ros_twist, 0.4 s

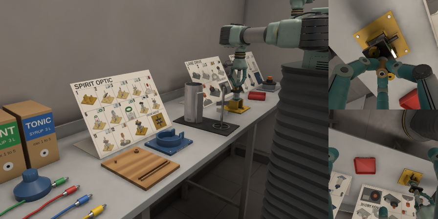R 394 -383 371, 0 0 -100, 0 100 0, 142, tips 0 -82 147, 71 41 147, -71 41 147. L 529 -85 150, 0 0 -100, 98 20 0, 12, tips 0 13 146, 14 -7 145, -12 -8 146. Base. Camera -298 1084 458, 75 -58 -32, -61 -79 -1

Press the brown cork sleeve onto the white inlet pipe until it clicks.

right_twist: {linear: {x: 0.000, y: 0.000, z: 0.000}, angular: {x: 0.00, y: 0.00, z: 0.00}}
right_gripper: {position: 0.142}
right_thumb: {thumb_x: 0.000, thumb_y: 0.000, thumb_z: 0.000}
right_index: {index_x: 0.000, index_y: 0.000, index_z: 0.000}
right_middle: {middle_x: 0.000, middle_y: 0.000, middle_z: 0.000}
left_twist: {linear: {x: 0.000, y: -0.001, z: 0.005}, angular: {x: 0.00, y: 0.00, z: 0.00}}
left_gripper: {position: 0.000}
left_thumb: {thumb_x: 0.000, thumb_y: 0.000, thumb_z: 0.000}
left_index: {index_x: 0.000, index_y: 0.000, index_z: 0.000}
left_middle: {middle_x: 0.000, middle_y: 0.000, middle_z: 0.000}
cmd_vel: {linear: {x: 0.000, y: 0.000}, angular: {z: 0.000}}
